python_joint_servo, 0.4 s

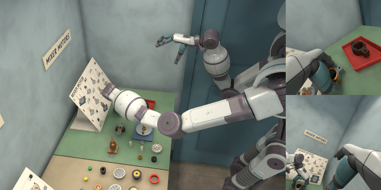R joints 39 5 -23 135 0 -89 24, 628 -8 423, 54 21 -81, 82 9 57, 119, tips 21 -14 152, 30 130 154, 6 130 154. L joints 63 23 -45 50 79 -66 -60, 849 172 34, 0 -1 -100, -39 92 -1, 47, tips 21 -22 153, 34 -89 154, 9 -90 154. Torso joints 556. Base. Camera 87 1158 1156, 40 -66 -63, -85 -52 1
right.servo_j([0.678, 0.096, -0.399, 2.353, 0.007, -1.547, 0.412])
right.gripper.move(0.119)
right.move_thumb(0.021, -0.014, 0.152)
right.move_index(0.030, 0.130, 0.154)
right.move_middle(0.006, 0.130, 0.154)
left.servo_j([1.104, 0.403, -0.793, 0.878, 1.387, -1.154, -1.048])
left.gripper.move(0.047)
left.move_thumb(0.021, -0.022, 0.153)
left.move_index(0.034, -0.089, 0.154)
left.move_middle(0.009, -0.090, 0.154)
torso.move(0.556)
base.move(0.000, 0.000, 0.000)

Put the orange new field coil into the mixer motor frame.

right.servo_j([0.676, 0.095, -0.401, 2.356, 0.005, -1.549, 0.413])
right.move_middle(0.006, 0.130, 0.155)
left.servo_j([1.083, 0.449, -0.794, 0.994, 1.348, -1.138, -0.917])
left.gripper.move(0.032)
left.move_thumb(0.023, -0.053, 0.146)
left.move_index(0.032, -0.073, 0.151)
left.move_middle(0.009, -0.075, 0.150)
